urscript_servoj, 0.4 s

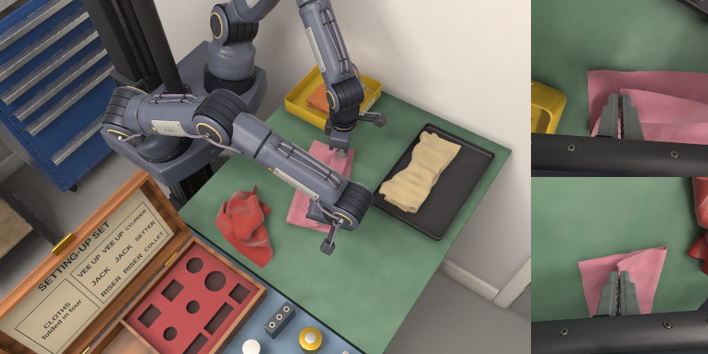R joints -16 70 -21 46 9 92 73, 564 -94 50, -41 10 -91, -84 -42 33, 2. L joints -18 44 -6 95 -21 49 49, 491 107 50, 0 0 -100, 36 -93 0, 3. Torso joints 525. Camera 889 -548 1091, -41 38 -83, 78 62 -10
servoj([-0.2869, 1.2140, -0.3736, 0.8036, 0.1637, 1.5990, 1.2659]) # right
rq_move(251) # right
servoj([-0.3122, 0.7625, -0.0997, 1.6514, -0.3665, 0.8478, 0.8611]) # left
rq_move(248) # left
set_torso([0.525])

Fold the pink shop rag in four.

servoj([-0.2748, 1.2562, -0.3697, 0.7377, 0.1641, 1.6314, 1.2662]) # right
rq_move(255) # right
servoj([-0.3064, 0.7755, -0.1027, 1.6398, -0.3633, 0.8445, 0.8644]) # left
rq_move(255) # left
